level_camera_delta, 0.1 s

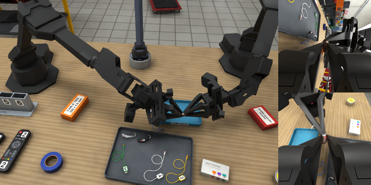R 115 524 434, 77 63 0, 1 -1 -100, 10. L 142 525 442, -94 22 -26, -23 -97 0, 8. Camera 633, -1 71 71, 100 1 0

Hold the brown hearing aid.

R499500499500500500515 L500500500500500500492
